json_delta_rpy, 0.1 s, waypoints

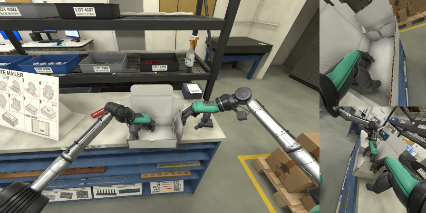R 458 -203 309, 1 32 -95, 38 87 30, 41, tips 15 19 124, 24 76 126, 6 74 126, -10 40 67, -22 39 60. L 514 2 217, 1 0 -100, -48 88 0, 65, tips 15 -6 125, 23 -85 125, 6 -87 125, -10 -40 65, -21 -39 58. Base. Head -8 36. Camera 108 -13 709, 77 -11 -63, -14 -99 1

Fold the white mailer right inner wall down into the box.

{"right": {"position": {"x": 10.4, "y": 25.4, "z": 0.3}, "rotation": {"roll": 4.3, "pitch": -7.1, "yaw": 10.7}, "thumb": {"thumb_x": 0.1, "thumb_y": 0.3, "thumb_z": -0.1}, "index": {"index_x": -0.4, "index_y": -0.5, "index_z": -0.3}, "middle": {"middle_x": 0.1, "middle_y": 0.3, "middle_z": -0.4}, "ring": {"ring_x": -0.1, "ring_y": 0.1, "ring_z": -0.2}, "little": {"little_x": 1.1, "little_y": 0.0, "little_z": -0.5}}, "left": {"position": {"x": -0.7, "y": 1.9, "z": -12.5}, "rotation": {"roll": 0.3, "pitch": 0.4, "yaw": -0.2}, "grip": 0.70, "thumb": {"thumb_x": 0.9, "thumb_y": -0.7, "thumb_z": -0.4}, "index": {"index_x": 0.3, "index_y": -1.7, "index_z": 0.2}, "middle": {"middle_x": 0.0, "middle_y": -0.9, "middle_z": 0.2}, "ring": {"ring_x": 0.0, "ring_y": 0.0, "ring_z": 0.1}, "little": {"little_x": 0.3, "little_y": 0.0, "little_z": 0.1}}, "head": {"pan": -0.4, "tilt": -0.3}}
